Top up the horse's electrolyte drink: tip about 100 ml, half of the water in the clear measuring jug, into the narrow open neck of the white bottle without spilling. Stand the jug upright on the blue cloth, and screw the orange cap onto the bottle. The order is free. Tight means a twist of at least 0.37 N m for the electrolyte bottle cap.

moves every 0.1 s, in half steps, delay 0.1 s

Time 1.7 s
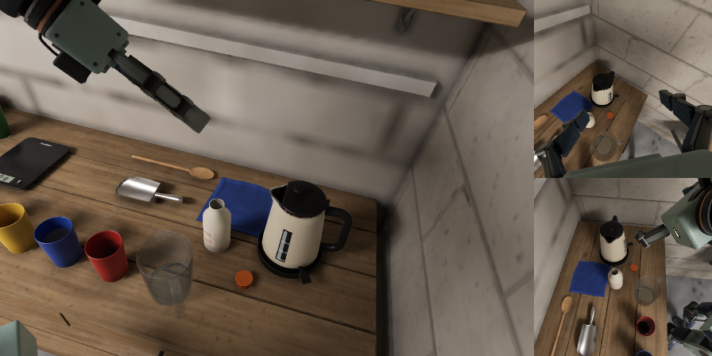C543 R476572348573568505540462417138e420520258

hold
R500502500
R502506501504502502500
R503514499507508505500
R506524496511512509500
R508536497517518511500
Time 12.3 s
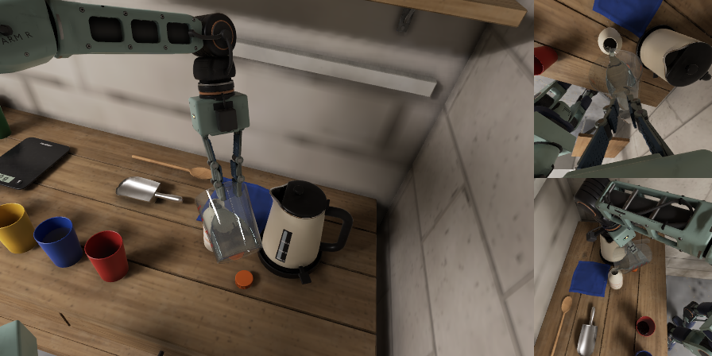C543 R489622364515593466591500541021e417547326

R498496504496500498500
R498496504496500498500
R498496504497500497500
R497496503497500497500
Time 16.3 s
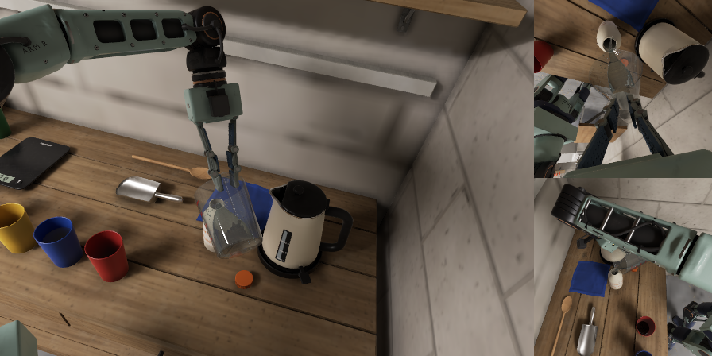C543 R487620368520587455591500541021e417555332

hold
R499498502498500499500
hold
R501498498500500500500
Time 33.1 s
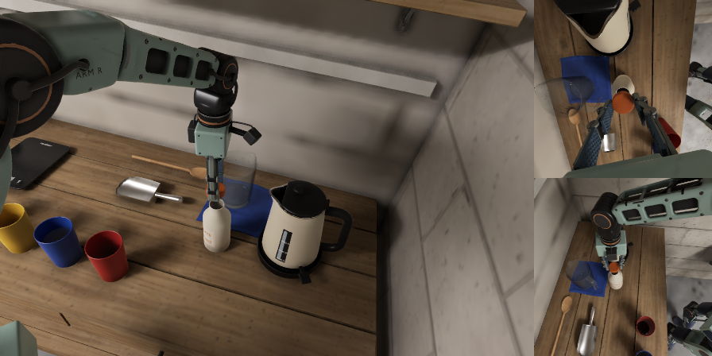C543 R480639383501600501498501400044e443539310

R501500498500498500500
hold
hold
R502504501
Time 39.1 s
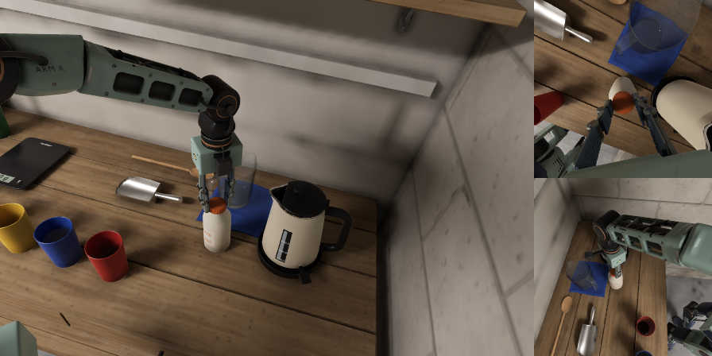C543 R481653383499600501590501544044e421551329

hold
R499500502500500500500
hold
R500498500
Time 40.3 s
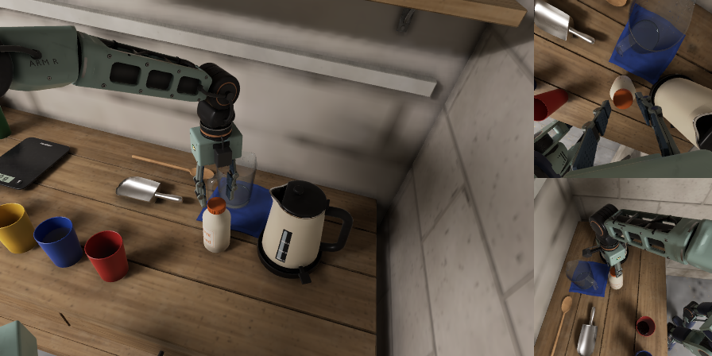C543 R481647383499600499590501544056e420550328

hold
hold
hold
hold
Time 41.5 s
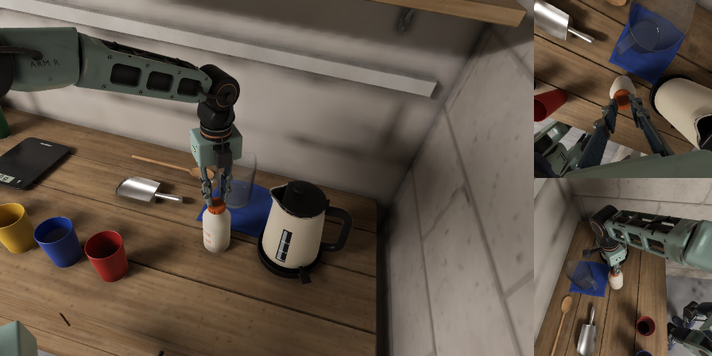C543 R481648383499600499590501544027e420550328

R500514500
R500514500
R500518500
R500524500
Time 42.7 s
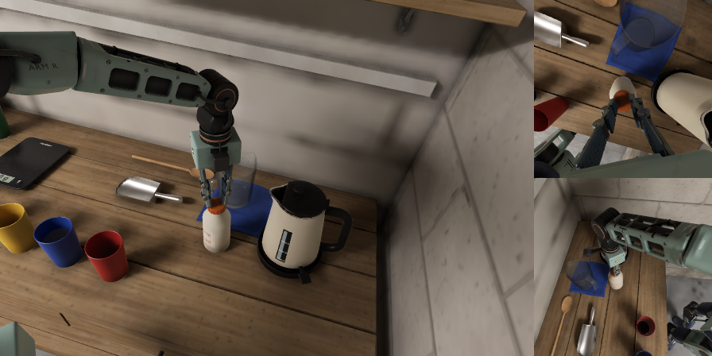C543 R481650383500600500595500531028e420551329

R499546497497520501500
R499544497495516502500
R497544497495510502500
R497546497497510503500
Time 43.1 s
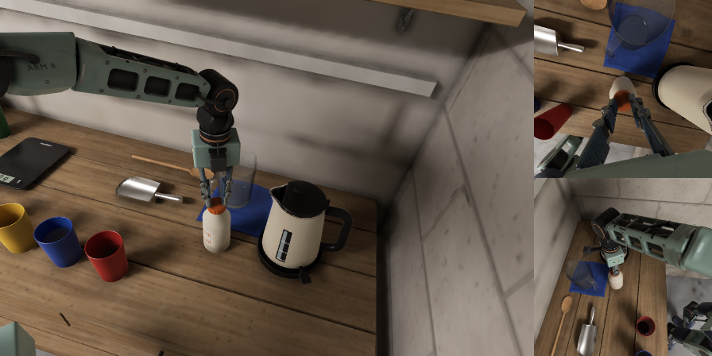C543 R481650383500600500598500522028e419552329

R497546497497510503500
R497544497495510502500
R497546497496510500500
R497546497496510500500
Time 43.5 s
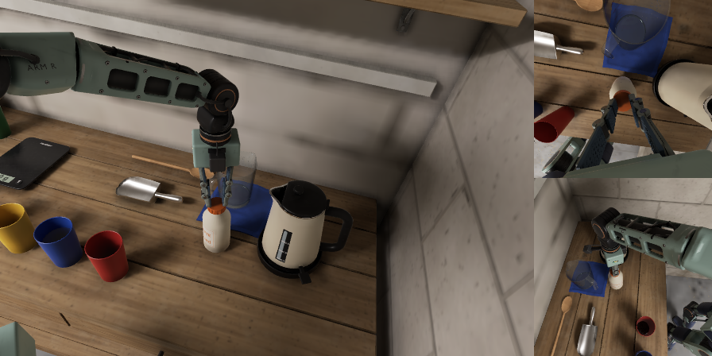C543 R481650383500600500599500517028e419552330

R504504506499498502500
hold
R503506503
hold
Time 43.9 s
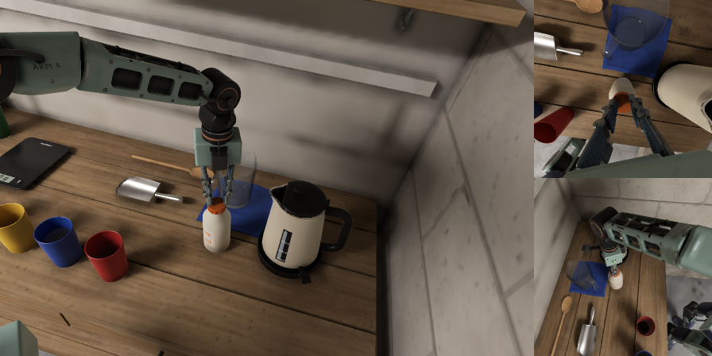C543 R481650384499600500598501518027e419552329

hold
R500500500500500500500
R500500500
hold
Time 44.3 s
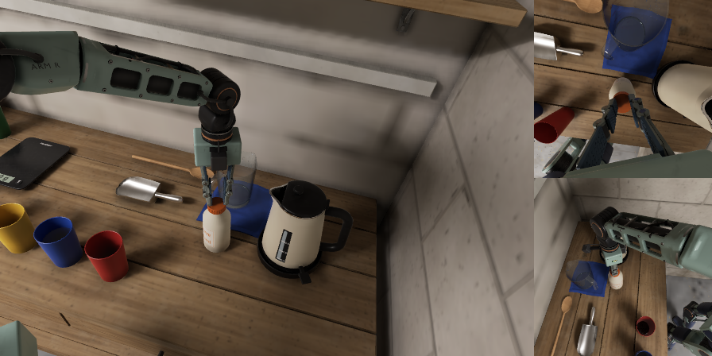C543 R481650384499600501598501518027e419552329

hold
R500502500500500500510
hold
hold
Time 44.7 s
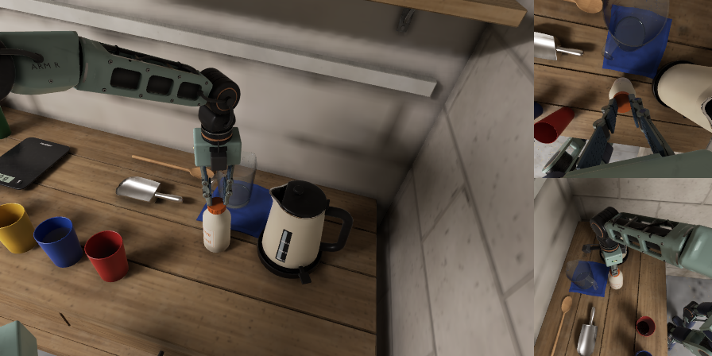C543 R481650384499600501598500518033e419551329

R500502500
R500500500500500500503
R498494499
R499484497498500499507
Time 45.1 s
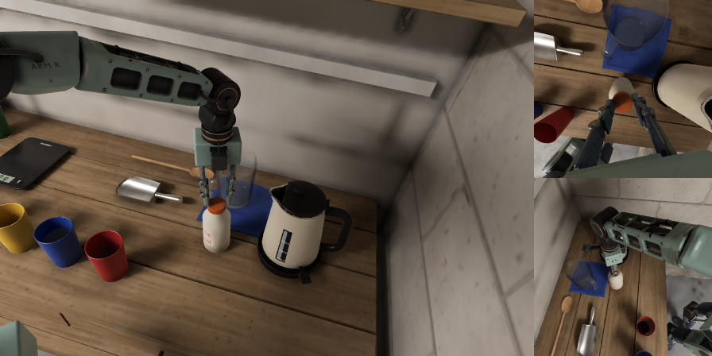C543 R481649384499600500598501518040e419551329

R499466497500500500500
R496450494503500499514
R493436486509500495500
R484428476515500491522
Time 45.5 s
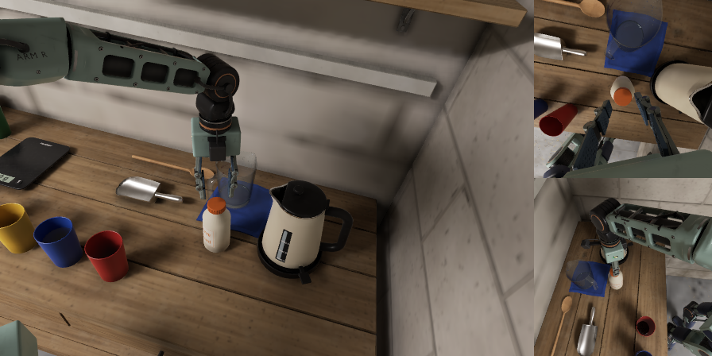C543 R481641383500600502598499518057e418548326

R478424465523500486500
R475426455527500483521
R474432454526500485500
R479450463520500489500
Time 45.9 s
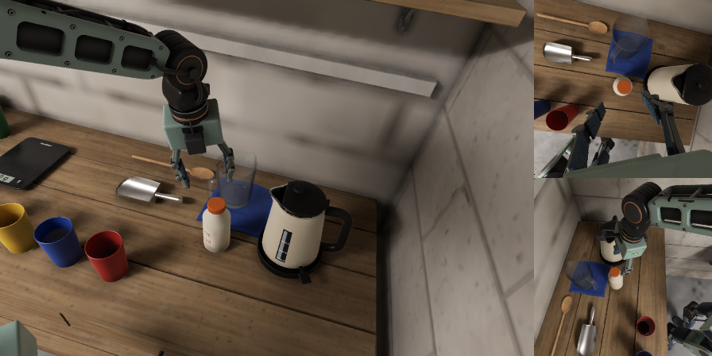C543 R475623373512597522597484516086e409528297

R490476483510500496500
Re514494478
R501502503498502499504e517498490
R498492495501500498500e515492476
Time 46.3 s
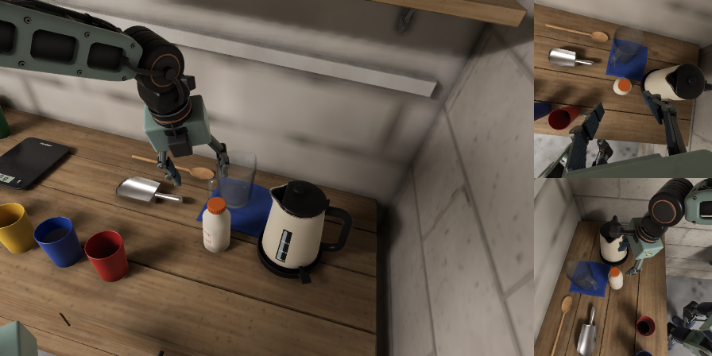C543 R474620371515595527597481515087e411525288

R492484488506500496500
R493488491
R497496497
hold
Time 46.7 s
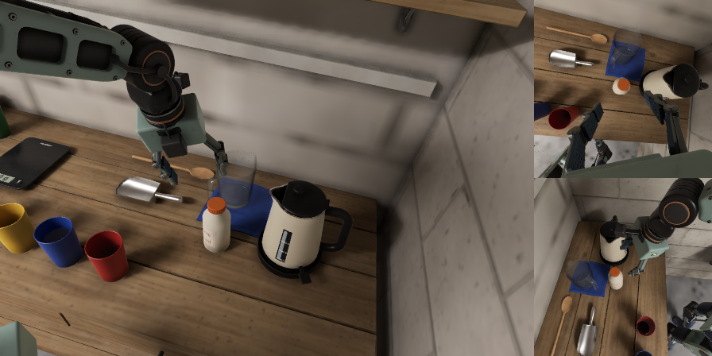C543 R473618369517594530597478514090e414523281

hold
hold
hold
hold
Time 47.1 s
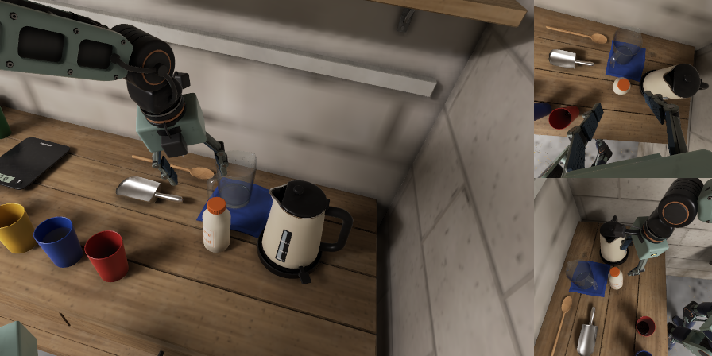C543 R473618369517594529597478515090e414523281

hold
hold
hold
hold
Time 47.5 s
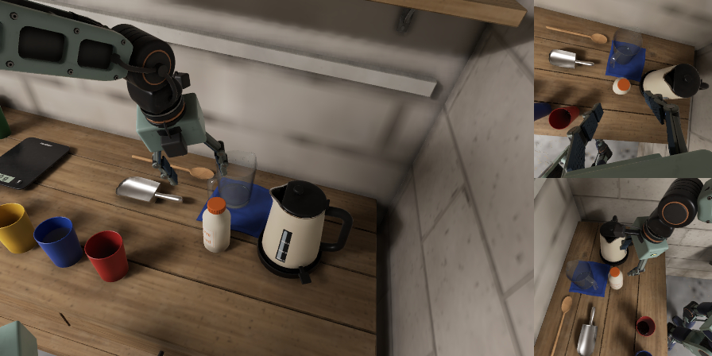C543 R473618369517594529597479515090e414523281

hold
hold
hold
hold
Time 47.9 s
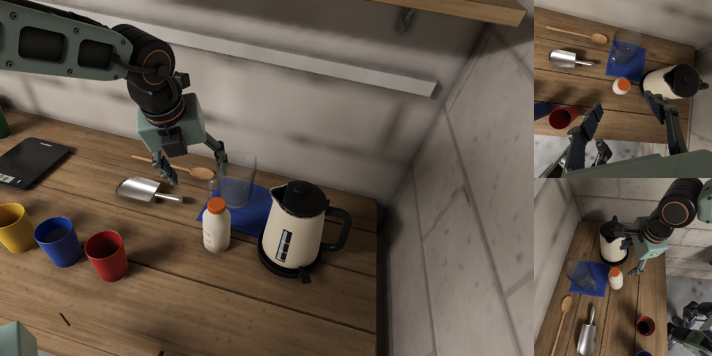C543 R473618369517594529597479515090e414523281

hold
hold
hold
hold
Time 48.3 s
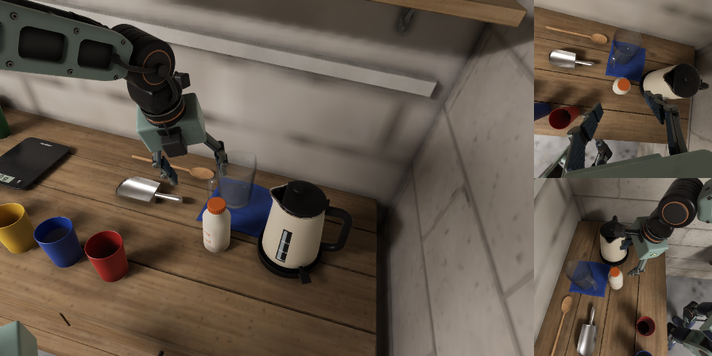C543 R473618369517594529597479515090e414523281

done
